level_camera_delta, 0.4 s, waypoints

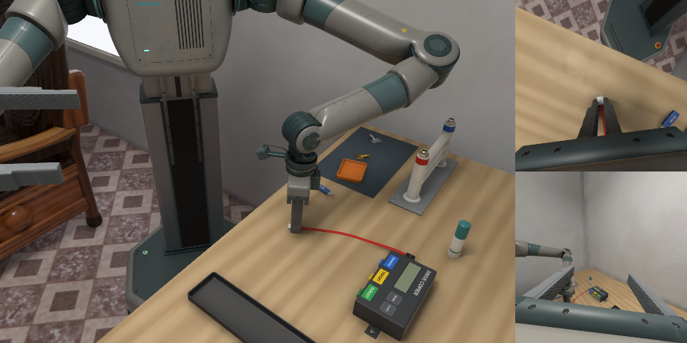R -234 267 443, 98 7 17, 16 15 -98, 128. L 95 716 764, 0 100 0, 13 0 99, 13. Camera 728, 0 59 81, 100 0 0

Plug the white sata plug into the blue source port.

R500500500 L499494496500490500488
